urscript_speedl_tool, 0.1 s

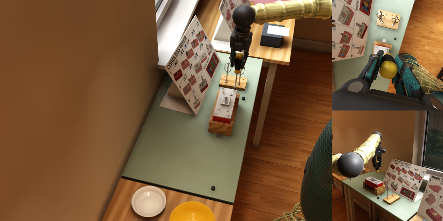R 272 1111 1281, 1 100 0, 94 -1 -35, 31. Base. Camera 1393, -3 74 67, 100 4 0

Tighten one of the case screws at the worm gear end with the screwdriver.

speedl(in_tool([-0.001, -0.009, -0.002, 0.02, 0.02, -1.92]), a=5)
rq_move(206)
set_base([0.000, 0.000, 0.00])
